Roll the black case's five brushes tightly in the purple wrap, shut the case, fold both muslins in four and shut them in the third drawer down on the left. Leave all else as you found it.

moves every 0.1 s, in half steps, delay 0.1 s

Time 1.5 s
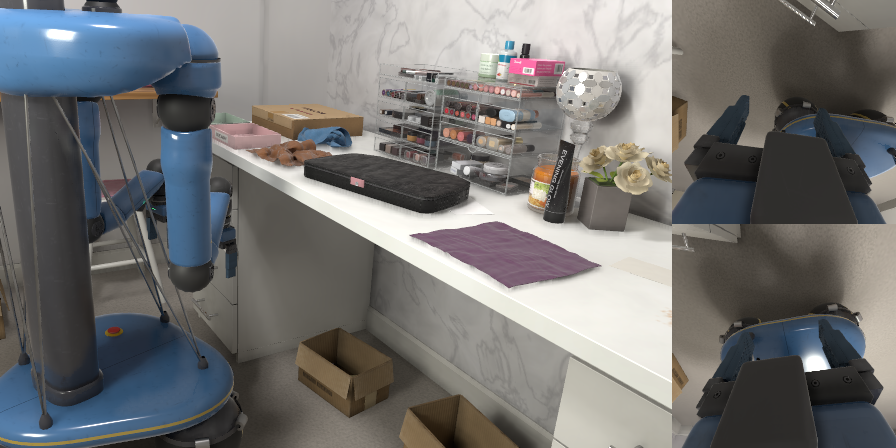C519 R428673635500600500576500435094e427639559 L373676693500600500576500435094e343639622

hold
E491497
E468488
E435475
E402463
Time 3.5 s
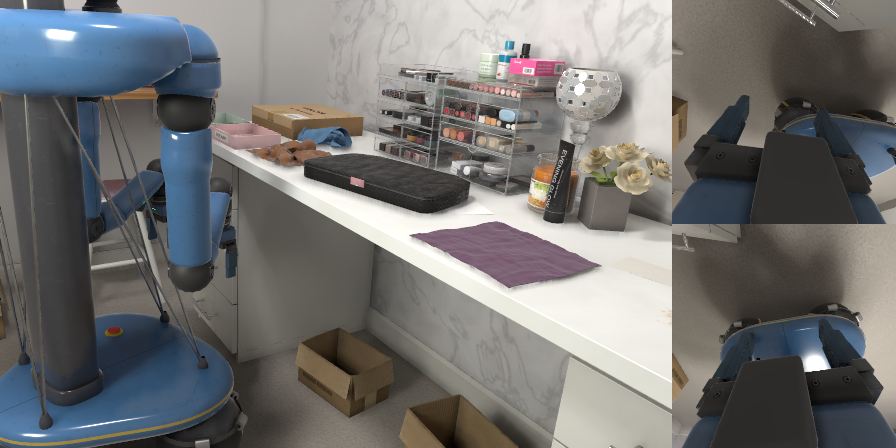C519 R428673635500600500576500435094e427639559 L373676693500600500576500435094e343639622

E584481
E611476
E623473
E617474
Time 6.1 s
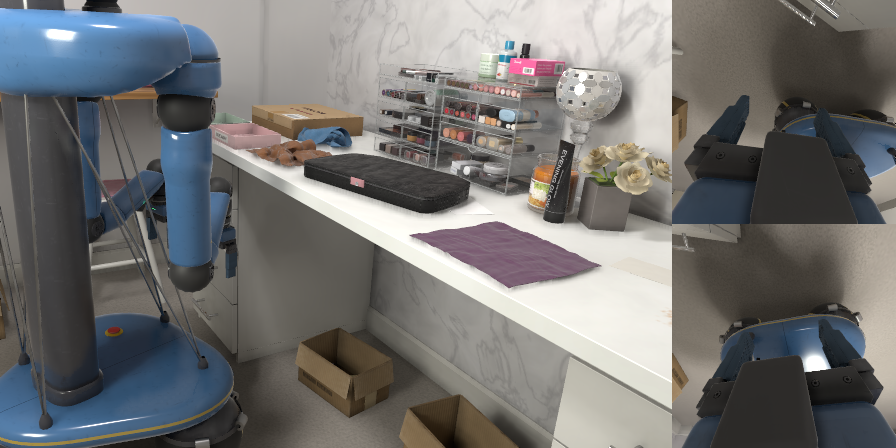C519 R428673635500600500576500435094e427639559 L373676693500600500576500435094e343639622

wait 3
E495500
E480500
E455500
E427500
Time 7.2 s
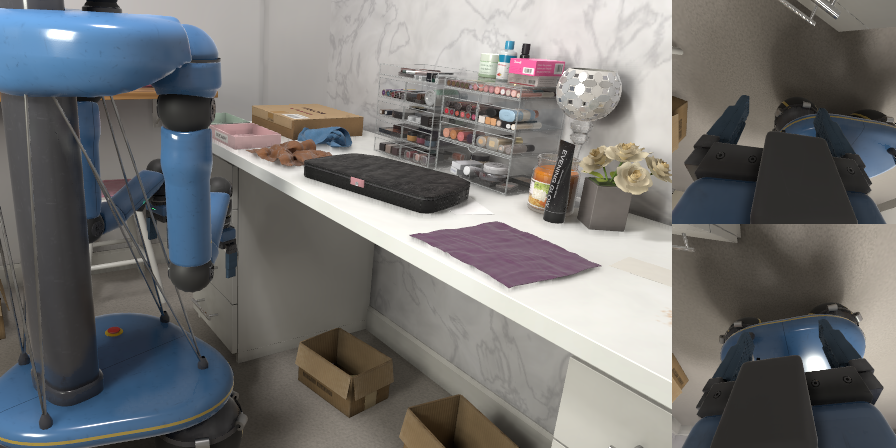C519 R428673635500600500576500435094e427639559 L373676693500600500576500435094e343639622

E334500
E331500
E335500
E345500
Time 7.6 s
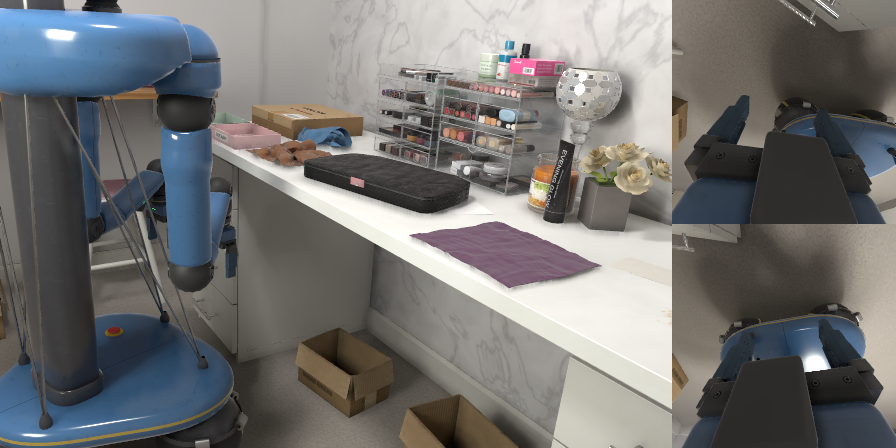C519 R428673635500600500576500435094e427639559 L373676693500600500576500435094e343639622

E360500
E380500
E405500
E434500
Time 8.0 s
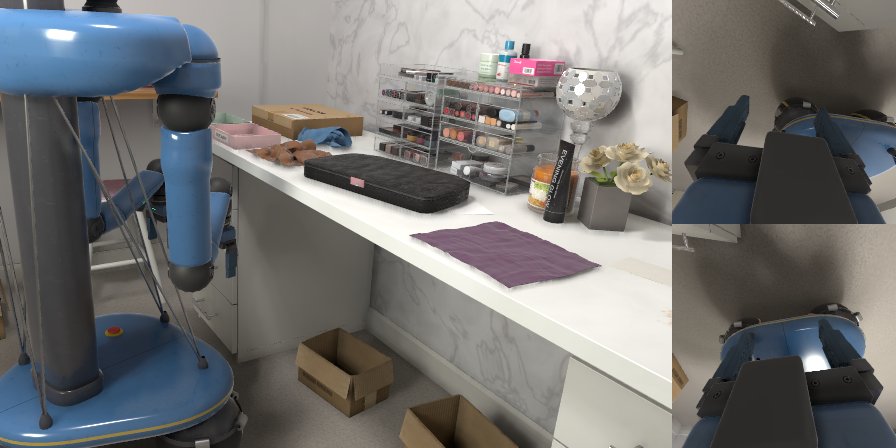C519 R428673635500600500576500435094e427639559 L373676693500600500576500435094e343639622

E463500
hold
hold
hold
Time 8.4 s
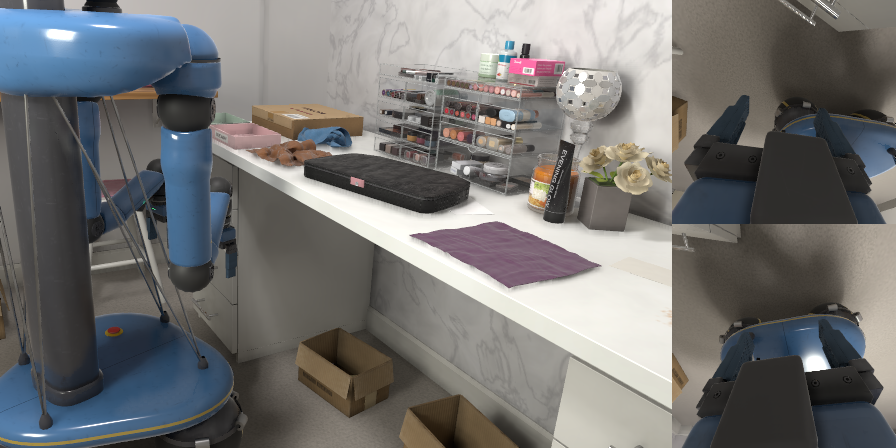C519 R428673635500600500576500435094e427639559 L373676693500600500576500435094e343639622

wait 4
R500496500 L500496500
R500490500e500490500 L500490500e500490500
R500482500e500480500 L500482500e500480500
R500476500e500474498 L500476500e500474500
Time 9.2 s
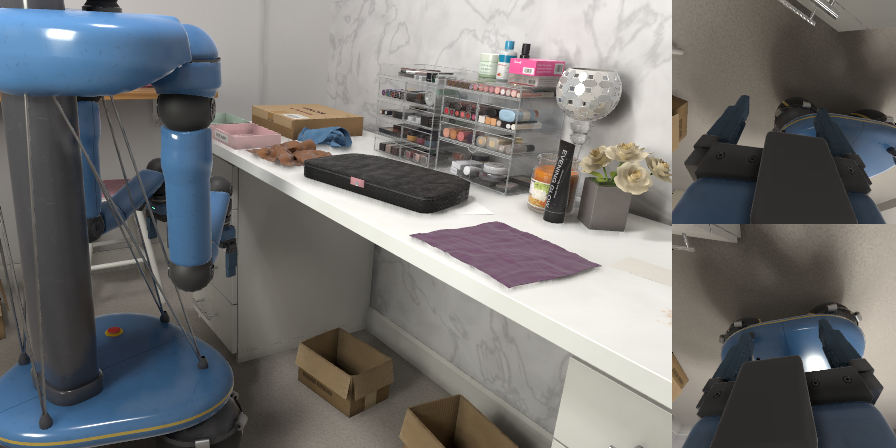C519 R428672635500600500576500435094e427639560 L373675693500600500576500435094e343638622

R500472500e500472500 L500472500e500470500
R500466500e500466500 L500466500e500466500
R500460500e500462500 L500460500e500462500
R500454500e500460502 L500454500e500460500
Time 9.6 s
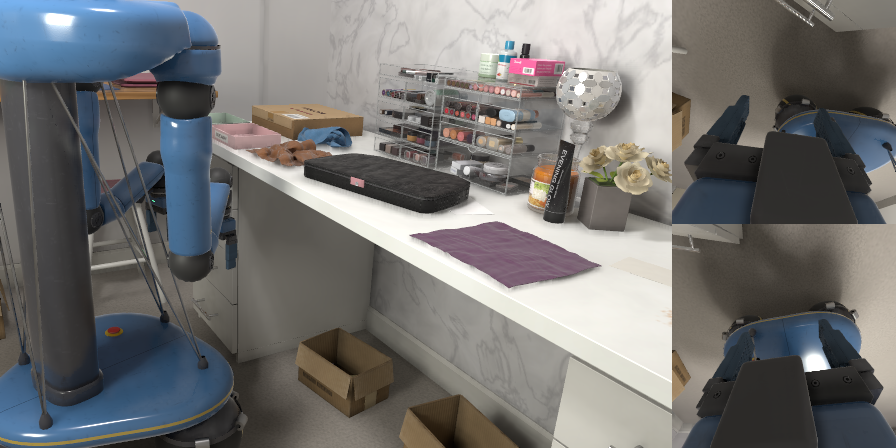C519 R428665635500600500576500435094e427632560 L373669693500600500576500435094e343632622

R500448500e500460502 L500448500e502460502
R500452500e500458502 L500452500e500458502
R500458500e500458500 L500458500e500458500
R500458500e500458498 L500458500e500458500
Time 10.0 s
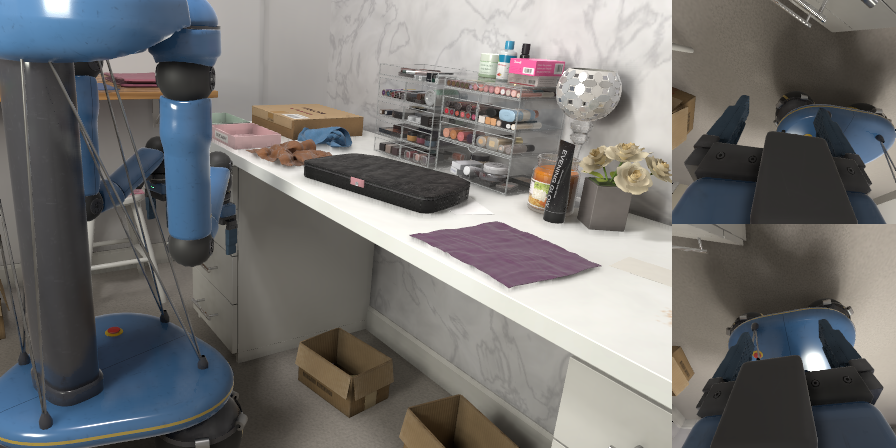C519 R428654635500600500576500435094e427623560 L373658693500600500576500435094e343623623

R500458500e500458500 L500458500e500458500
R500458500e500458500 L500458500e500458500
R500458500e500458500 L500460500e500458500
R500458500e500458500 L500458500e500458500
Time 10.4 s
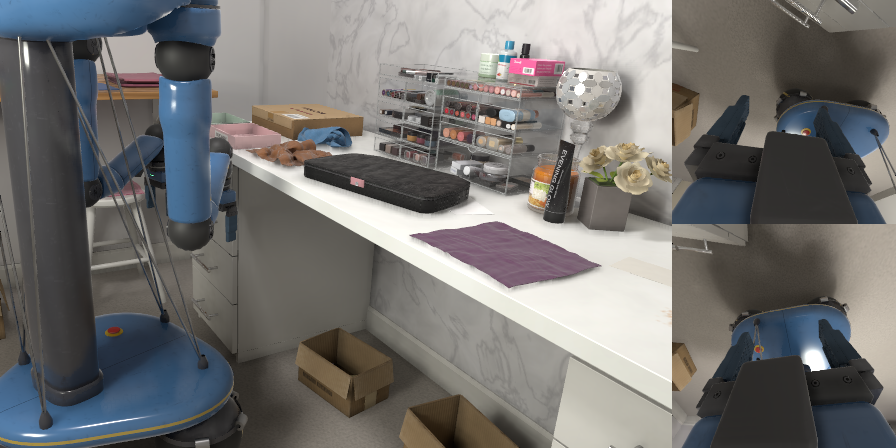C519 R428645635500600500576500435094e427613560 L373649693500600500576500435094e343613623

R500458500e500460498 L500456500e500460500
R500460500e500460500 L500458500e500460500
R500458500e500460498 L500458500e500460500
R500458500e500458500 L500460500e500458498
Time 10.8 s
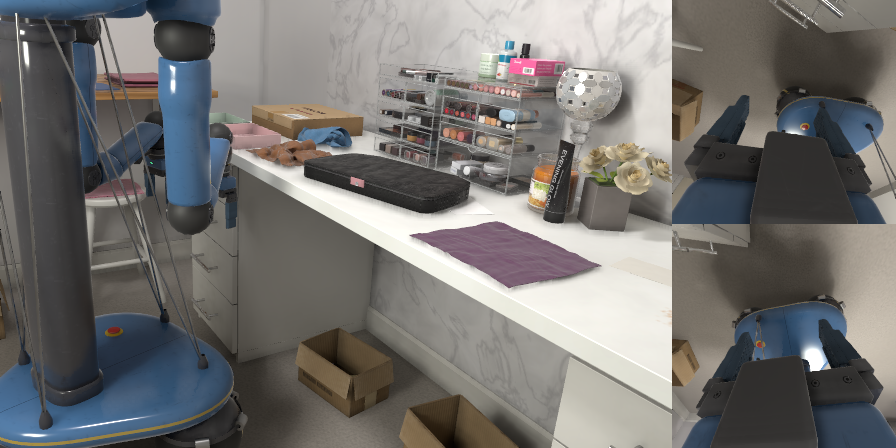C519 R428636635500600500576500435094e427604560 L373639693500600500576500435094e343604623

R500456500e500458498 L500458500e500458500
R500456500e500458498 L500456498e500458500
R500458500e500458498 L500456500e500458500
R500460498e500460500 L500460500e500460500
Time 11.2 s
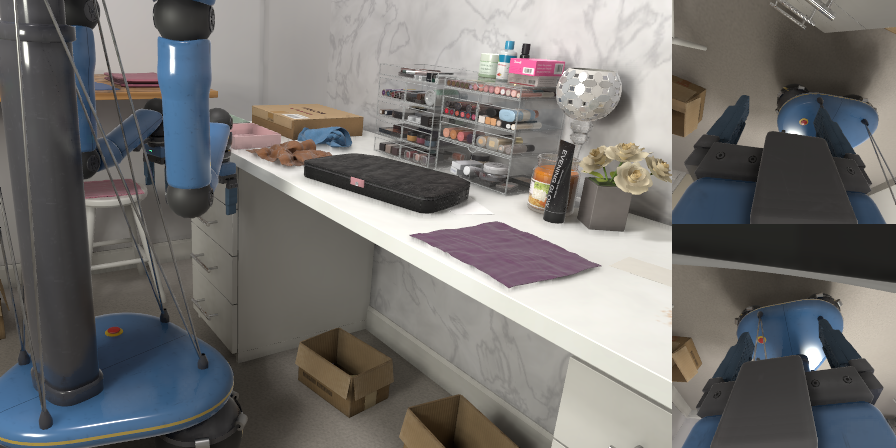C519 R428626635500600500576500435094e427594560 L373630693500600500576500435094e343594623

R500458500e500460498 L500458500e500460500
R500458500e500458500 L500458500e500458500
R500456500e500458500 L500458500e500458500
R500456500e500458498 L500456500e500458500
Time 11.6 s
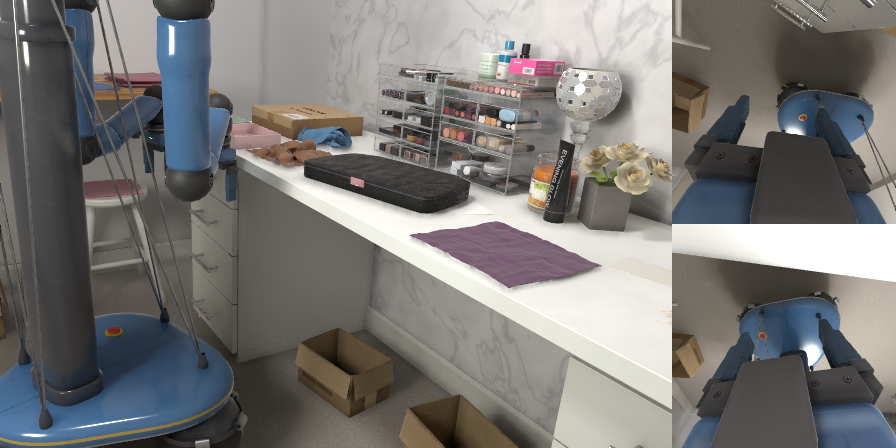C519 R428617635500600500576500435094e427585560 L373620693500600500576500435094e343585623

R500458500e500458500 L500458500e500458500
R498458500e500460500 L500458500e500460500
R498456500e500460500 L500456500e500460500
R500456500e500458500 L500456500e500458500
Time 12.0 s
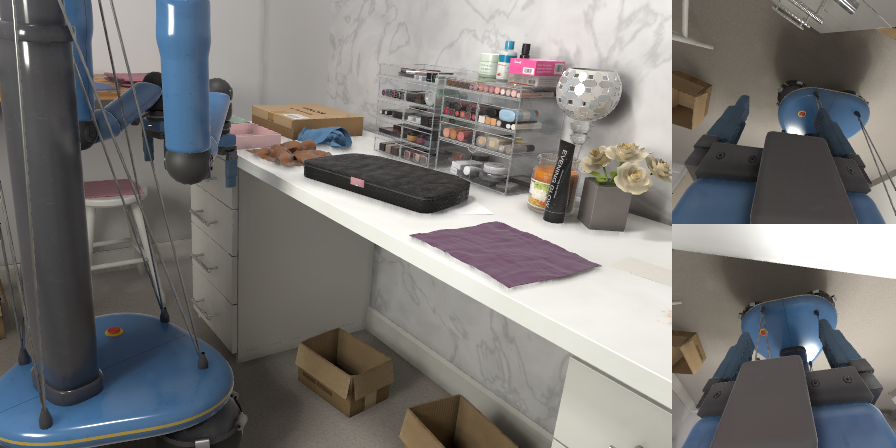C519 R428607635500600500576500435094e427576560 L373611693500600500576500435094e343575623

R500458500e500458500 L500458500e500458500
R500458500e500458500 L500460500e500458500
R500456500e500458498 L500456500e500458500
R500456500e500458498 L500454498e500458500
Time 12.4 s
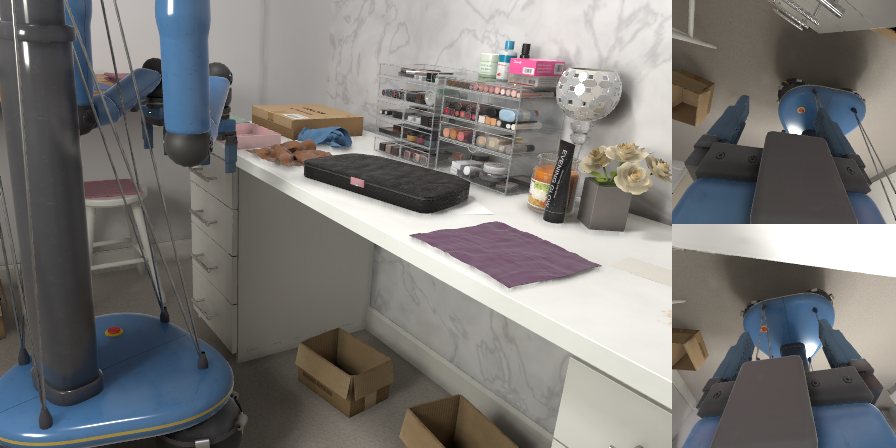C519 R428598635500600500576500435094e427566560 L373602693500600500576500435094e343566623

R500460500e500458500 L500460500e500458498
R500458500e500458500 L500460500e500458500
R500456500e500458500 L500456500e500458500
R500458500e500458500 L500456500e500458500
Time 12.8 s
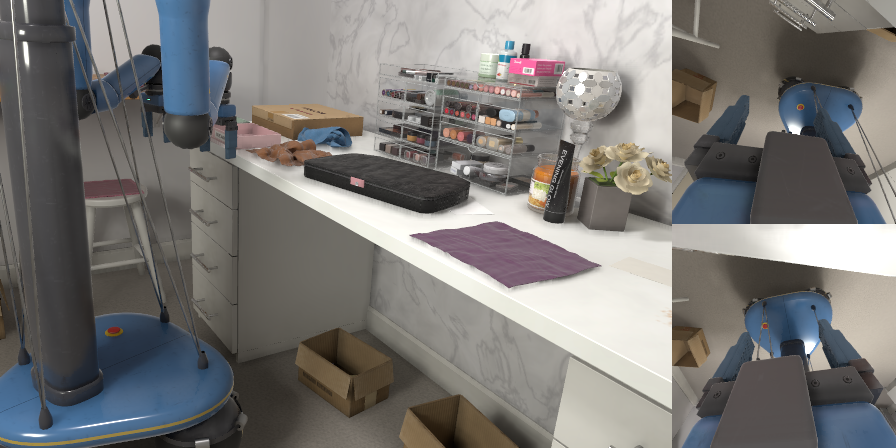C519 R428588635500600500576500435094e427556560 L373592693500600500576500435094e343556623

R500458500e500458498 L500458500e500458500
R500458500e500458500 L500458500e500458500
R500462498e500460498 L500462500e500458498
R500468500e500460496 L500470500e498460496
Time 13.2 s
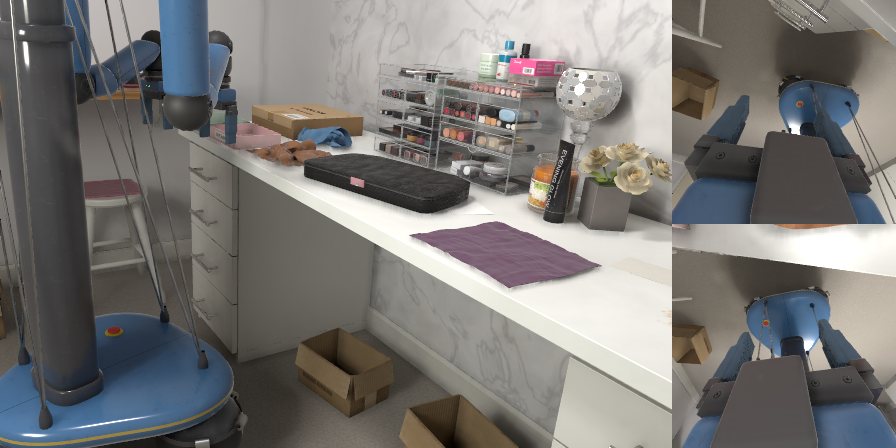C519 R428579635500600500576500435094e427547560 L373583693500600500576500435094e343547623

R500476500e500466496 L500476500e498466496
R500482500e500478498 L500482498e500478498
R500488500e500490500 L500488500e500490500
hold
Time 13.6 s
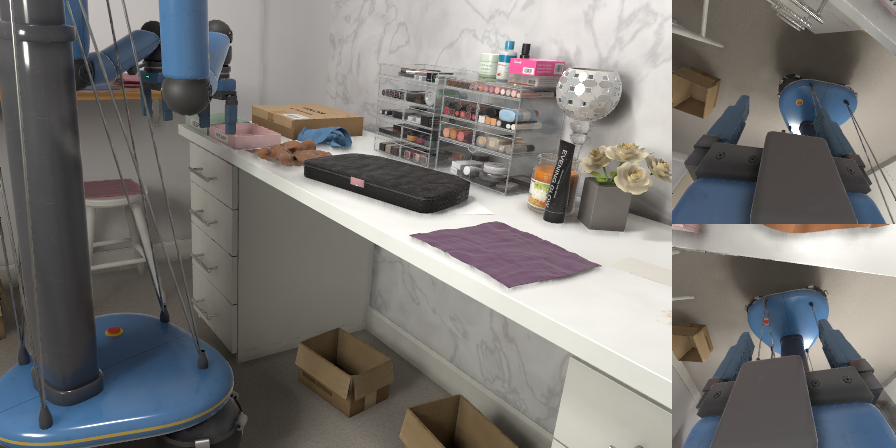C519 R428573635500600500576500435094e427540559 L373577693500600500576500435094e343540622

L500496500
hold
hold
E501500
E513503
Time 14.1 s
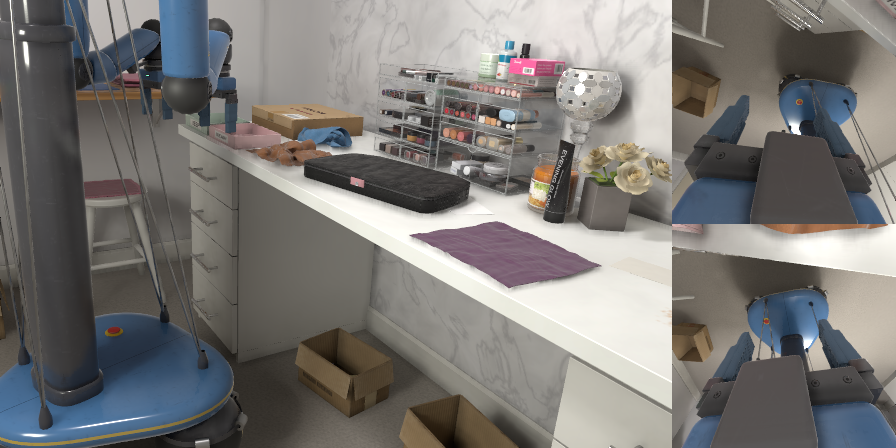C519 R428573635500600500576500435094e427539560 L373576693500600500576500435094e343539622

E539508
E572514
E603520
E627525
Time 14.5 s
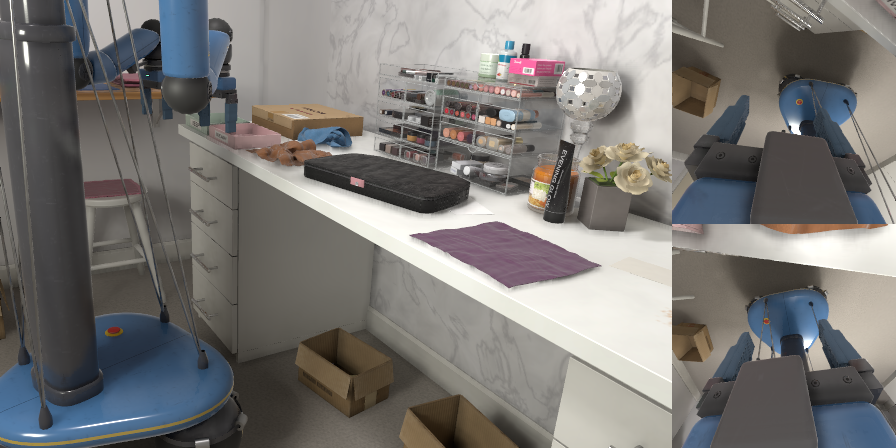C519 R428573635500600500576500435094e427539560 L373576693500600500576500435094e343539622

E640528
E641529
E630526
E608522
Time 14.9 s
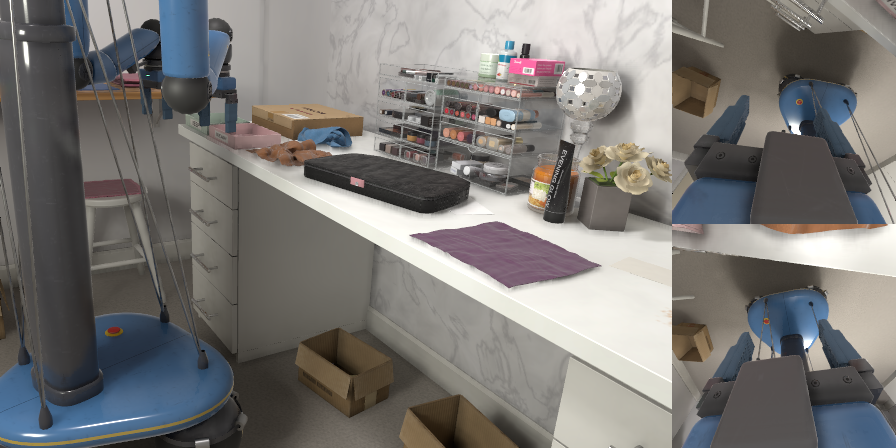C519 R428573635500600500576500435094e427539560 L373576693500600500576500435094e343539622

E576515
hold
hold
hold
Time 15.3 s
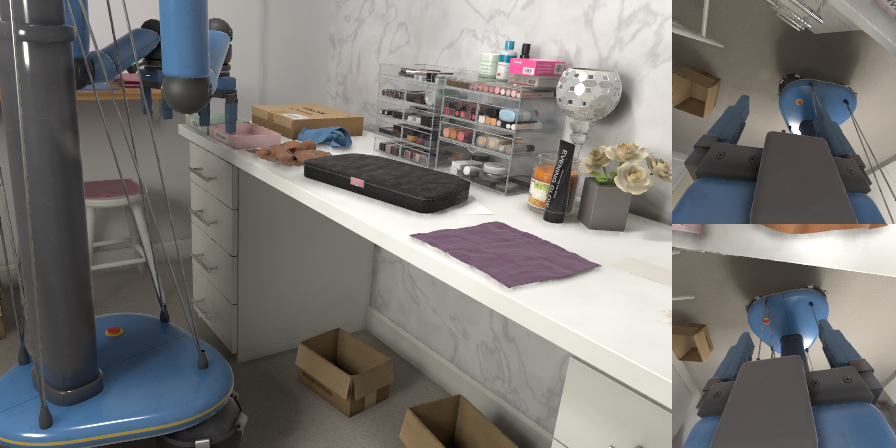C519 R428573635500600500576500435094e427539560 L373576693500600500576500435094e343539622

hold
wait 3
E495501
E475506
E443513
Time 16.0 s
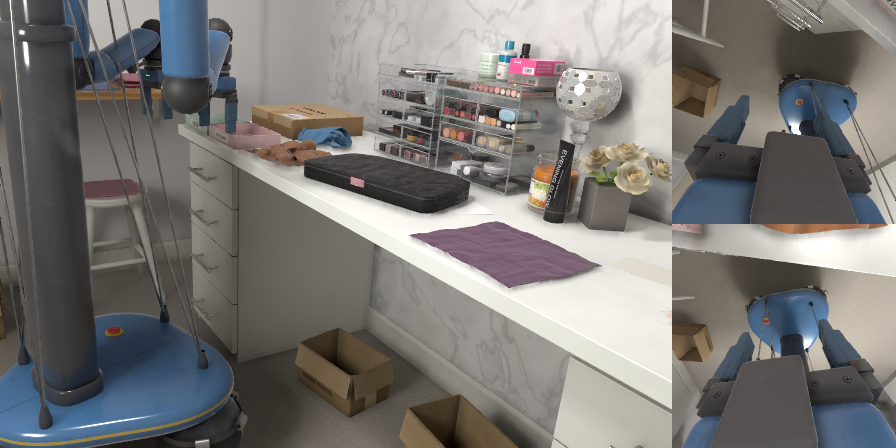C519 R428573635500600500576500435094e427539560 L373576693500600500576500435094e343539622

E410520
E386526
E377527
E386525
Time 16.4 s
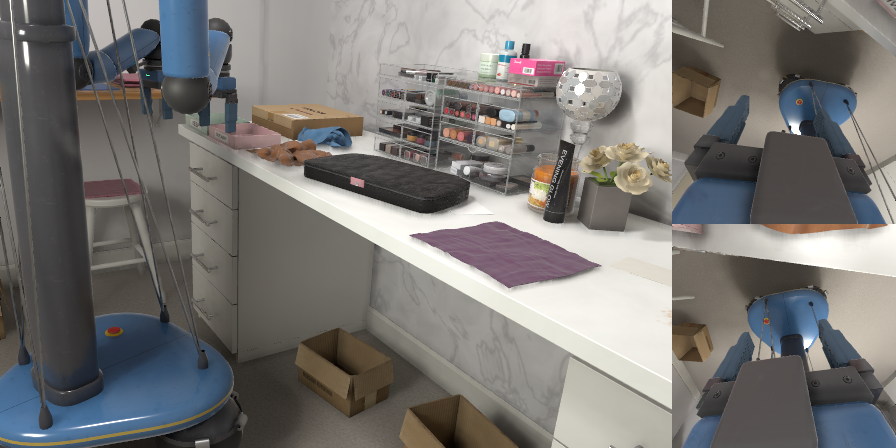C519 R428573635500600500576500435094e427539560 L373576693500600500576500435094e343539622

E412519
E448512
hold
hold
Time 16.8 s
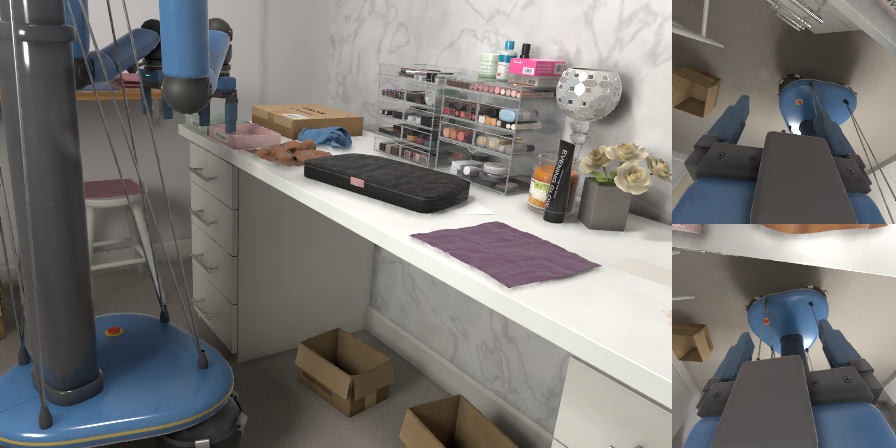C519 R428573635500600500576500435094e427539560 L373576693500600500576500435094e343539622

hold
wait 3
E497499
E481495
E452489
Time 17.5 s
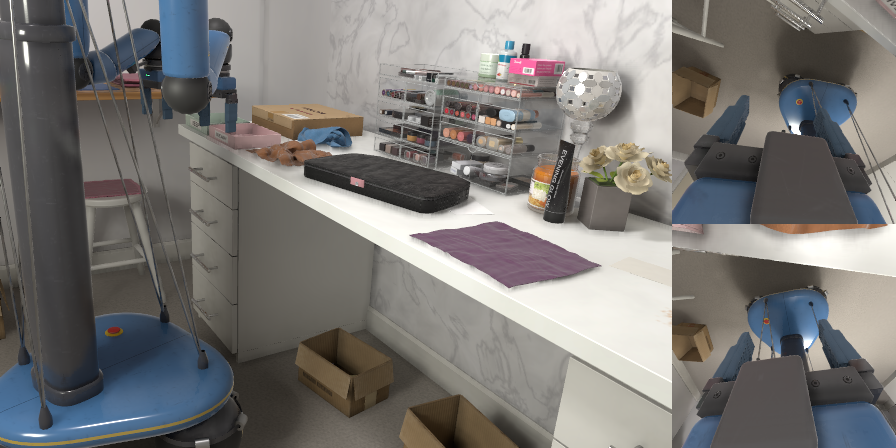C519 R428573635500600500576500435094e427539560 L373576693500600500576500435094e343539622

E418481
E389474
E370470
E365469
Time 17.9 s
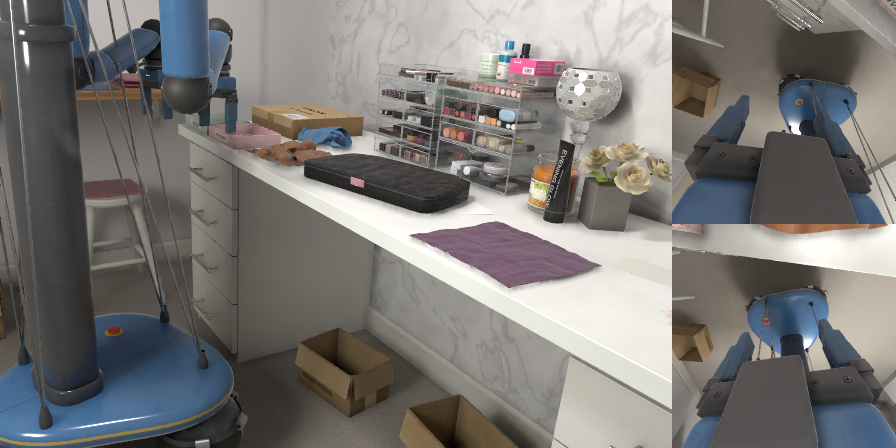C519 R428573635500600500576500435094e427539560 L373576693500600500576500435094e343539622

E375471
E398476
E432484
hold
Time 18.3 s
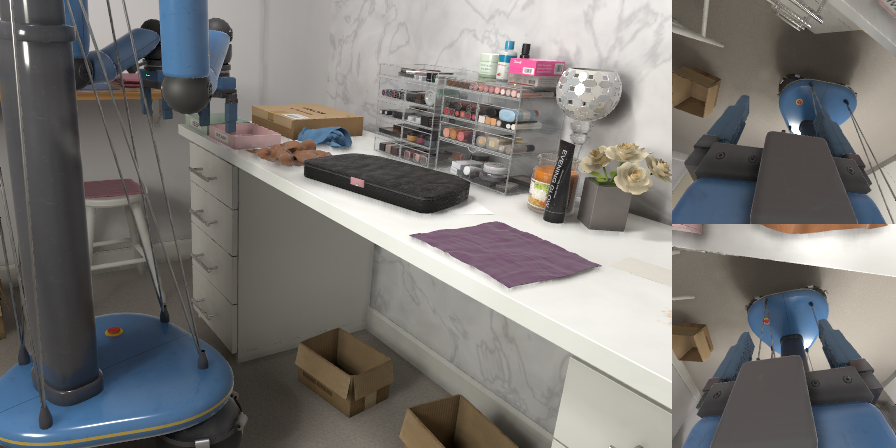C519 R428573635500600500576500435094e427539560 L373576693500600500576500435094e343539622

hold
hold
hold
hold
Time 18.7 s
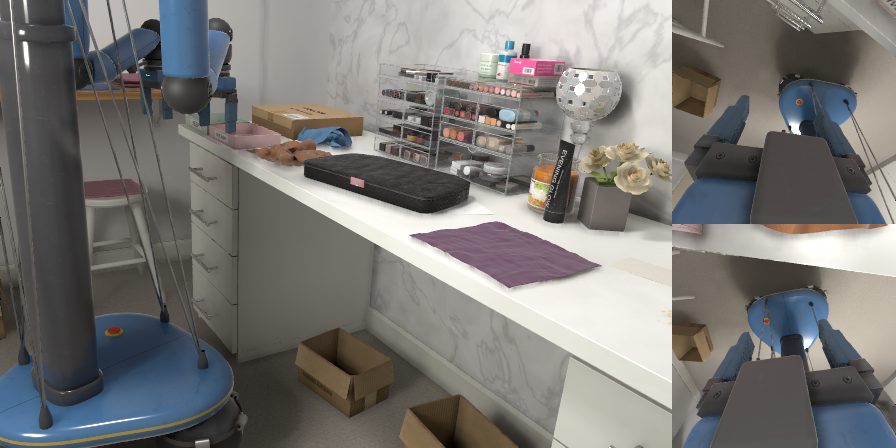C519 R428573635500600500576500435094e427539560 L373576693500600500576500435094e343539622

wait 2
B500498499
B499493497
B499486495
B499480493
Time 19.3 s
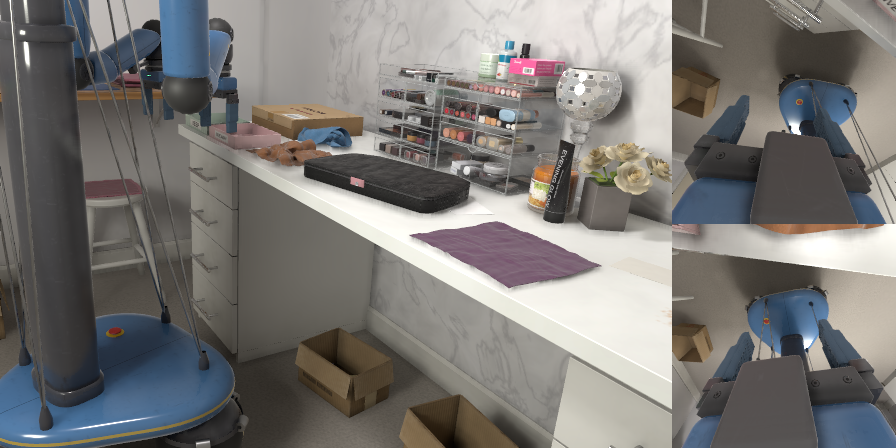C519 R429573634500600500575500434094e428539558 L375577692500600500576500435094e344539622

B498473490
B497467487
B496461485
B496457484
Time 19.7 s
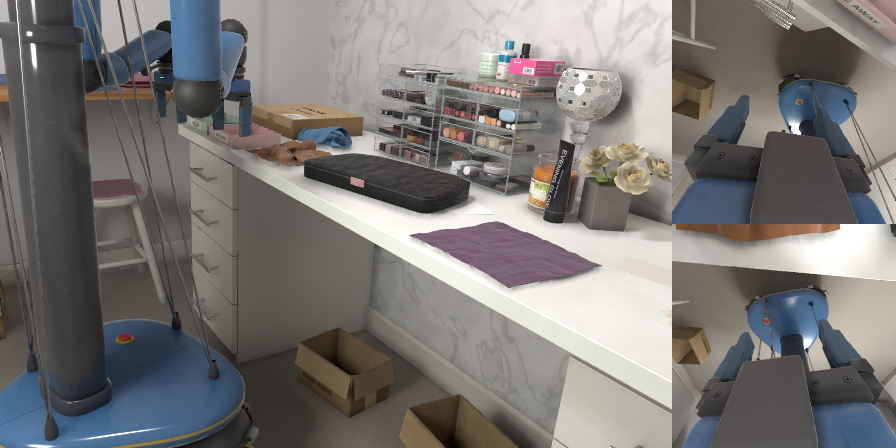C519 R441573623500600500573500432094e435539549 L388576683500600500573500432094e353539614

B496453483
B496449481
B495446479
B494443478
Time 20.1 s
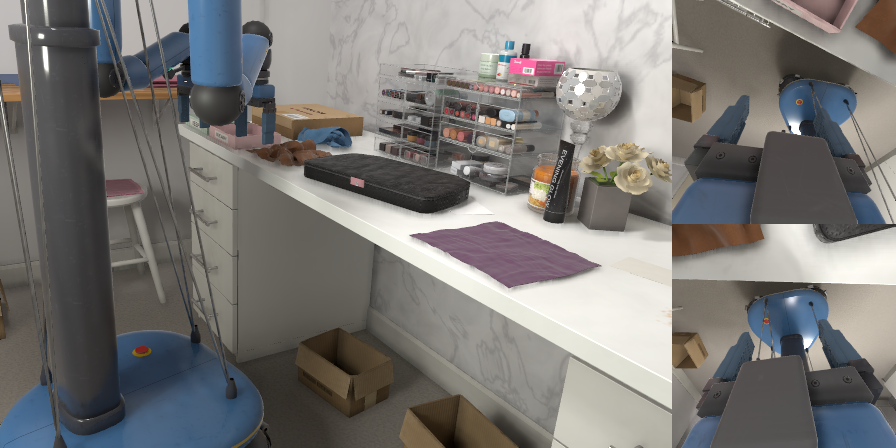C519 R458573603500600500569500428094e448539530 L409576666500600500569500428094e369539600

B494441478
B495440478
B495441478
B494442477
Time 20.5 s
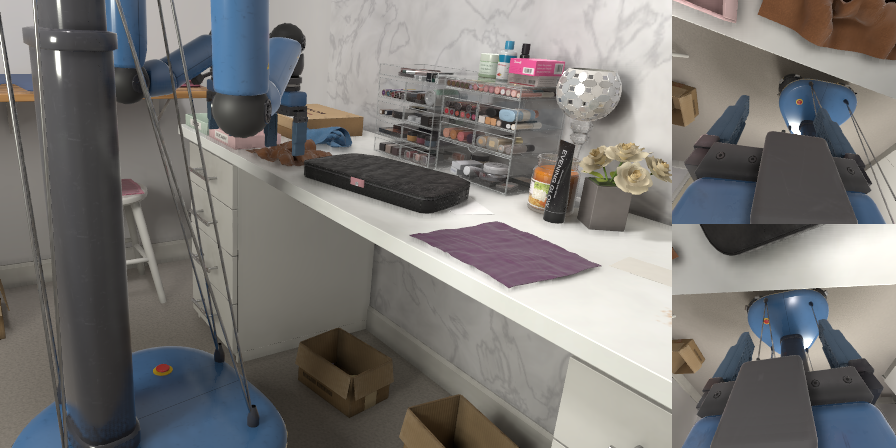C519 R478573577500600500564500423094e462539506 L433576643500600500564500423094e389539581

B494443478
B495445479
R498498499 B496448480
B496451481
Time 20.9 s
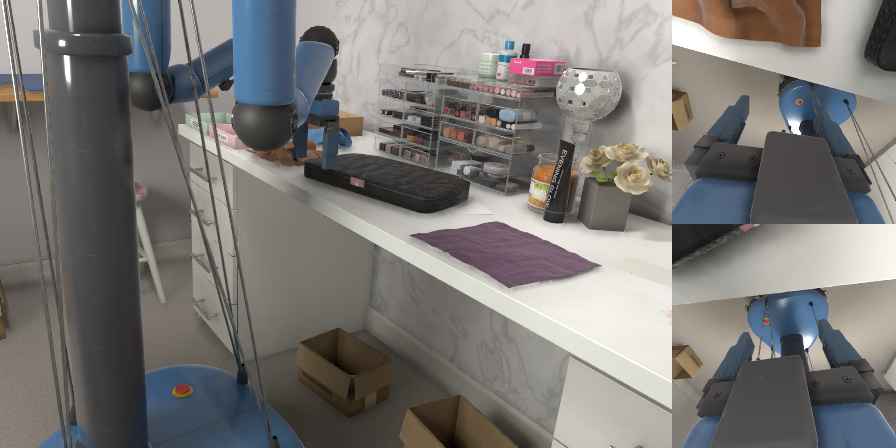C519 R495573552500600500559500419094e475539481 L455576621500600500559500419094e407539561

B496455483
B496460485
B497466487
B498472489
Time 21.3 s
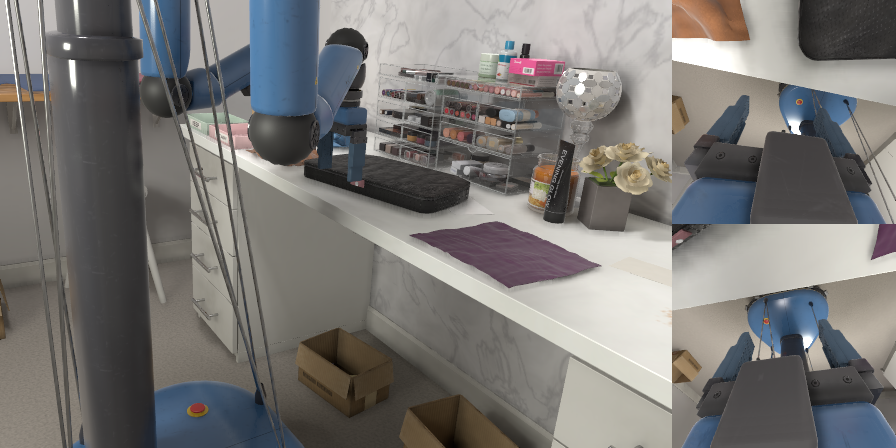C519 R507573531500600500555500416094e484539461 L471576602500600500555500416094e420539545

B499478492
B499484494
B499491497
hold
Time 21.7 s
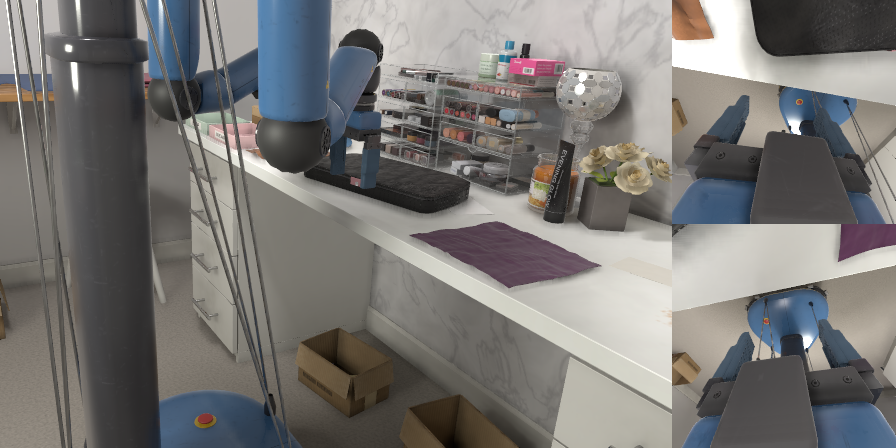C519 R512573522500600500553500415094e488539451 L478576594500600500553500415094e426539536

hold
hold
hold
hold
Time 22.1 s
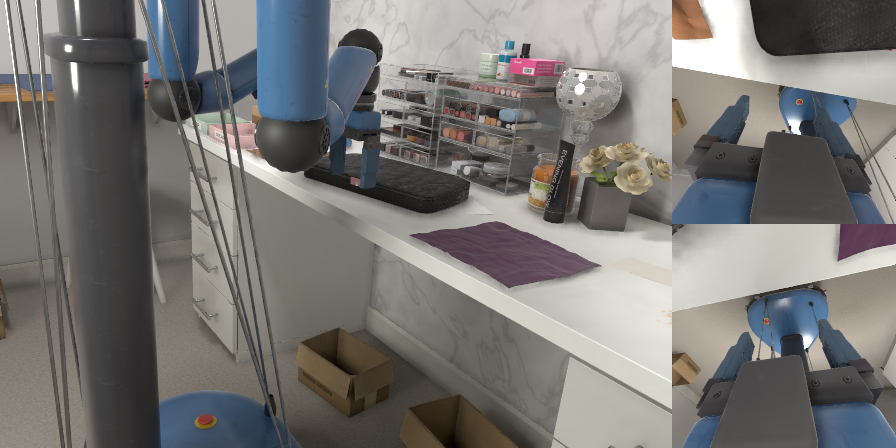C519 R512573522500600500553500415094e488539450 L477576594500600500553500415094e427539536

hold
hold
hold
L499500502
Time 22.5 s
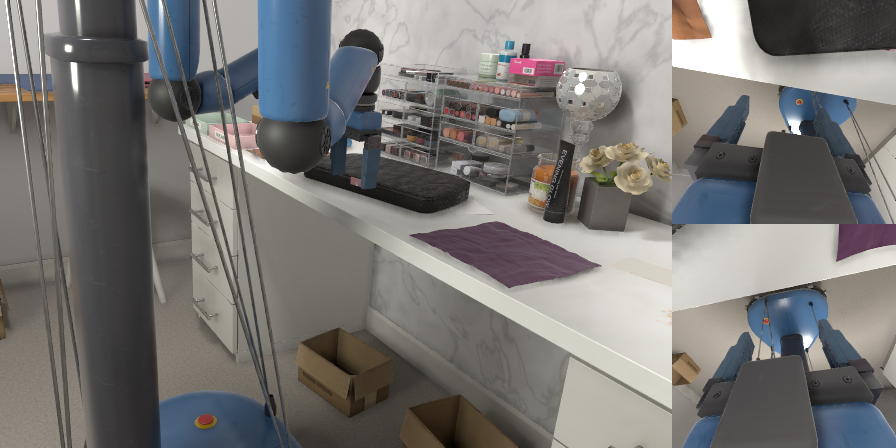C519 R512573522500600500553500415094e488539450 L477576594500600500553500415094e427539536

hold
E503501
E518502
E544505
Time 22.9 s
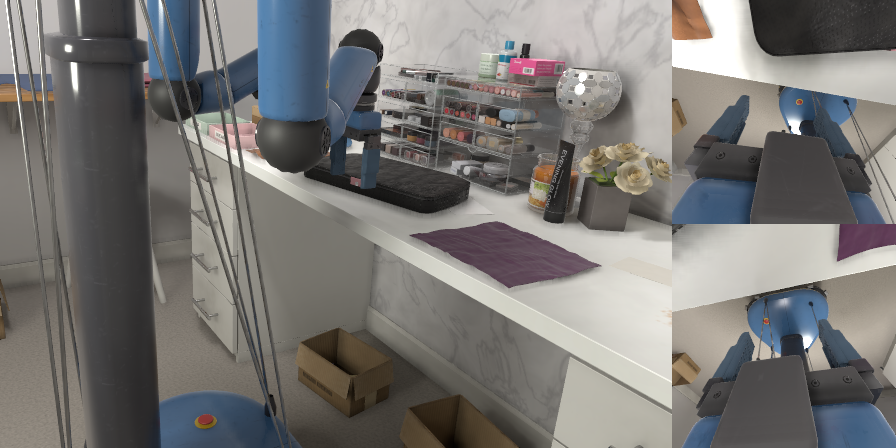C519 R512573522500600500553500415094e488539450 L477576594500600500553500415094e427539536

E575509
E604512
E629515
E646517
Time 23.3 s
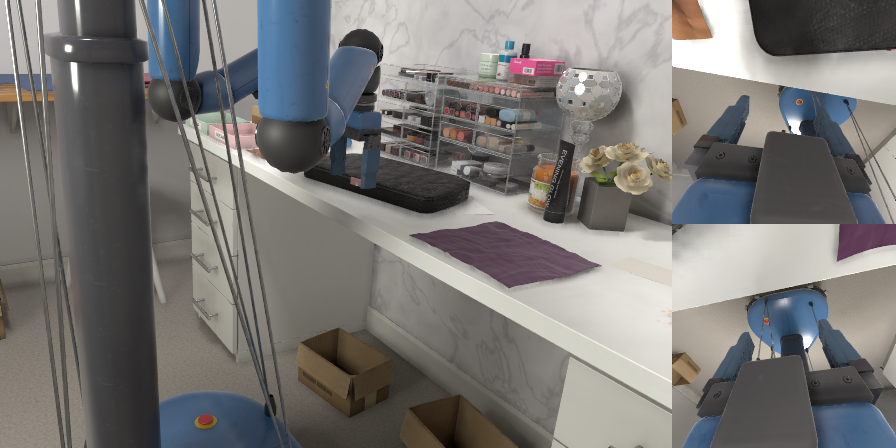C519 R512573522500600500553500415094e488539450 L477576594500600500553500415094e427539536

E655518
E655518
E646517
E629515
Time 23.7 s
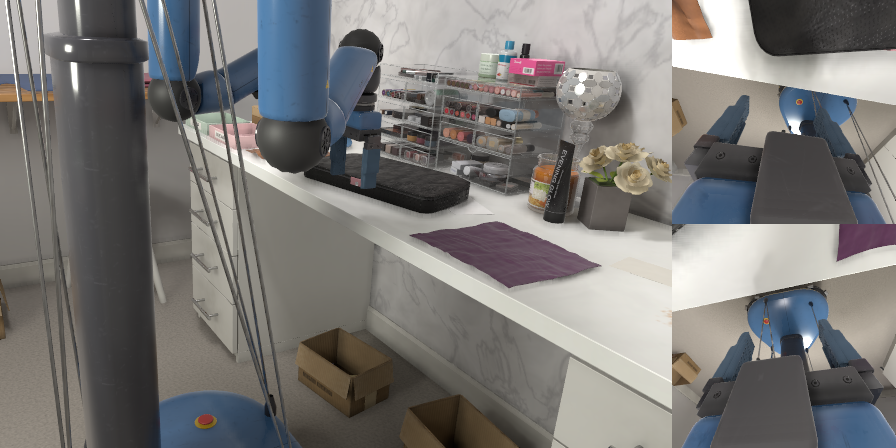C519 R512573522500600500553500415094e488539450 L477576594500600500553500415094e427539536

E604512
E573509
E541505
hold
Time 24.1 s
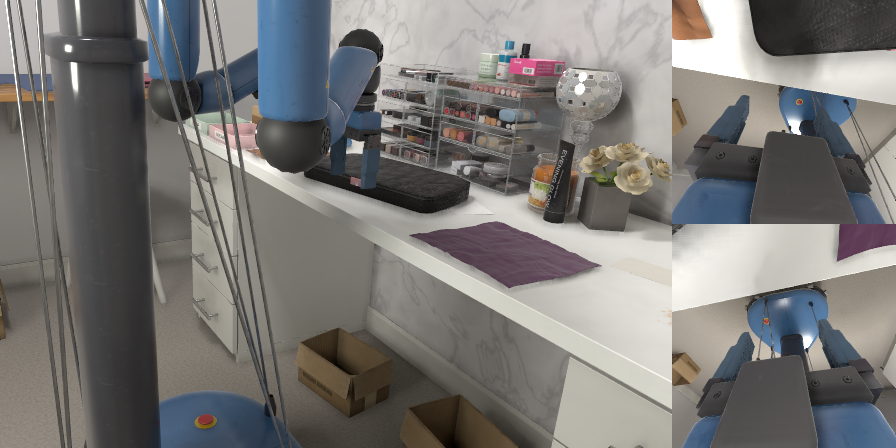C519 R512573522500600500553500415094e488539450 L477576594500600500553500415094e427539536

hold
hold
hold
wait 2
R507498493 L508500491510510499460
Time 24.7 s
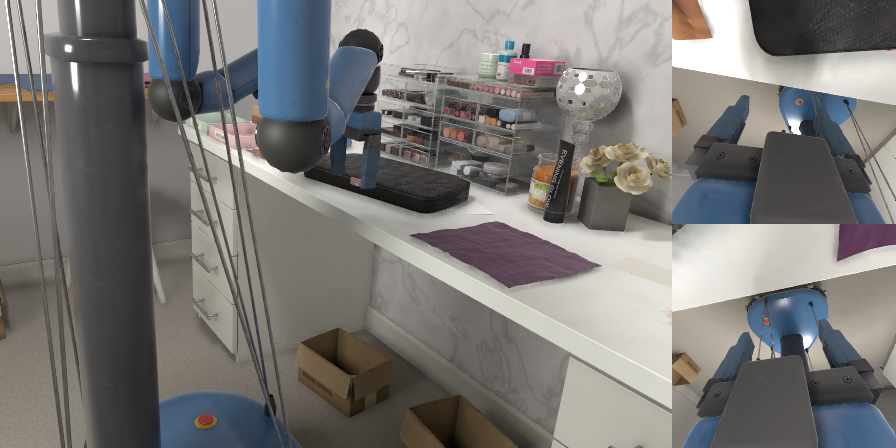C519 R512573522500600500553500415094e488539450 L477576594500600500553500415094e427539536

R516498486 L517500484520520498460
R512498489 L520500482523522498460
L518500483521520497464
L511500490513512498500
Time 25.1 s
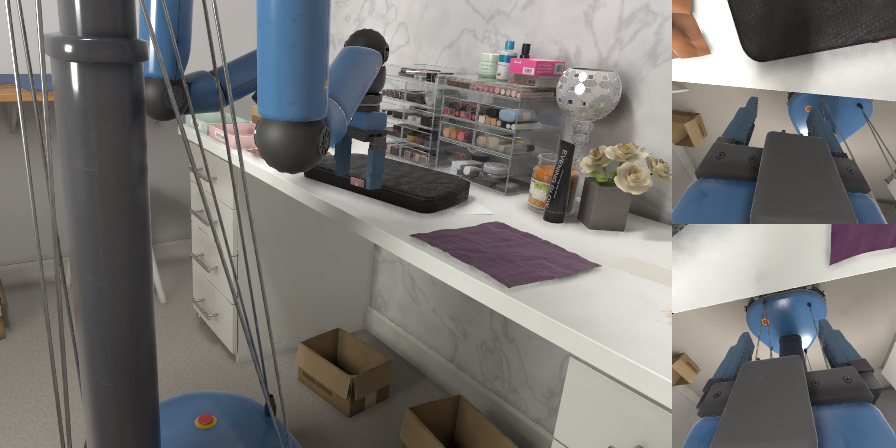C519 R514572520500600500553500415094e488539449 L481577591502599514541512409064e422539532

hold
hold
hold
R511500493503500495500 L507500493508510498500
